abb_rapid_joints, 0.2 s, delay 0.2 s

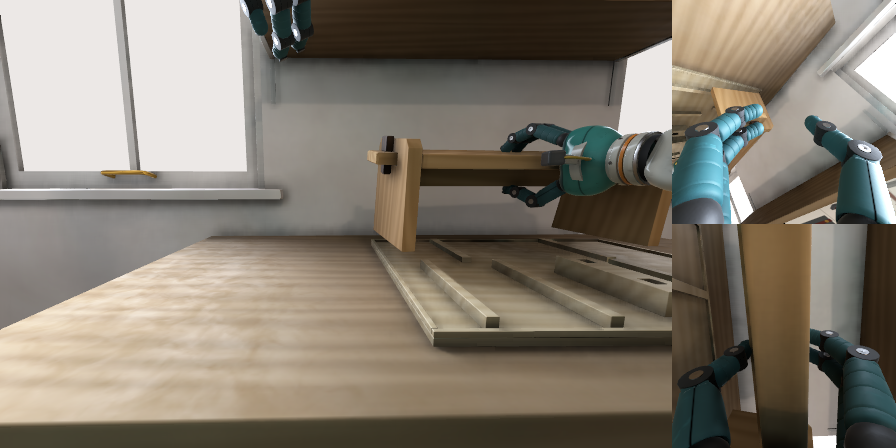R joints 43 69 -10 111 7 -20 60, 675 -302 168, 95 30 2, -3 1 100, 51, tips 0 -41 146, 12 27 146, -12 27 145. L joints 144 65 -73 124 -104 90 127, 519 68 303, 76 -8 -64, 55 60 58, 46, tips 0 32 146, 12 -31 147, -12 -31 146. Torso joints 356. Base. Head 0 8. Camera 185 -1 137, 99 0 -14, 0 -100 0
T_ROB_R: MoveAbsJ [42.9,68.9,-9.7,110.9,6.8,-20.4,59.9], vmax, fine, tool0;
T_ROB_R: g_MoveTo 50.6;
T_ROB_R: Set_thumb [0.0,-40.9,145.5];
T_ROB_R: Set_index [11.5,26.8,145.8];
T_ROB_R: Set_middle [-11.5,26.8,145.4];
T_ROB_L: MoveAbsJ [143.7,65.0,-72.9,124.1,-104.5,89.7,127.0], vmax, fine, tool0;
T_ROB_L: g_MoveTo 46.0;
T_ROB_L: Set_thumb [0.0,32.2,145.8];
T_ROB_L: Set_index [11.5,-31.3,146.6];
T_ROB_L: Set_middle [-11.5,-30.6,146.4];
Set_torso [355.7];
Set_base [0.0,0.0,0.0];
Set_head [0.0,8.0];

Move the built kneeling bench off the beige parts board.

T_ROB_R: MoveAbsJ [47.9,74.7,-19.0,110.7,13.4,-5.9,59.3], vmax, fine, tool0;
T_ROB_R: g_MoveTo 35.9;
T_ROB_R: Set_thumb [0.0,-7.7,137.4];
T_ROB_R: Set_index [11.5,13.1,141.9];
T_ROB_R: Set_middle [-11.5,13.1,141.7];
T_ROB_L: MoveAbsJ [143.7,65.2,-72.9,124.4,-104.4,89.7,127.2], vmax, fine, tool0;
T_ROB_L: g_MoveTo 46.4;
T_ROB_L: Set_index [11.5,-31.0,146.5];
T_ROB_L: Set_middle [-11.5,-30.5,146.5];
Set_base [0.1,-0.1,0.0];
